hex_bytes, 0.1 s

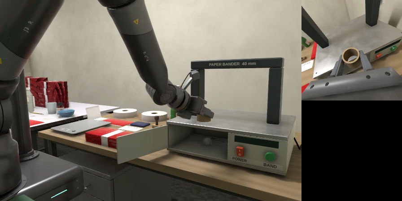R 180 163 783, 68 44 58, 64 0 -77, 46. Camera 343, 0 14 99, 100 2 0

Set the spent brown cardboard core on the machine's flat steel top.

86A8019078008008009F6
